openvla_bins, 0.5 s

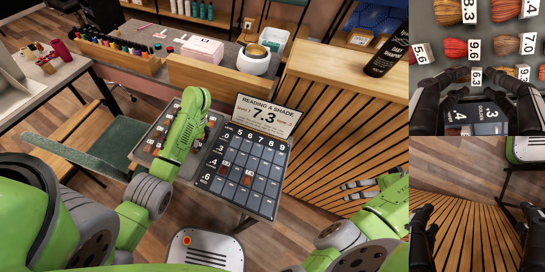R 554 205 594, 0 55 83, -98 -15 10, 126, tips 18 -74 147, 18 74 147, -18 74 147, -18 -74 147. L -25 27 763, 0 56 83, 52 -71 47, 22, tips 18 19 146, 18 -19 147, -18 -19 147, -18 19 146. Base. Head 10 56. Camera 684, 0 -55 -83

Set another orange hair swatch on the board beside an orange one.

128 128 128 128 128 128 255 128 128 128 128 128 128 128 128 128 128 128 128 128 132 134 128 128 128 45 128 128 128 128 128 128 128 128 128 128 128 128 128 128 128 128 128
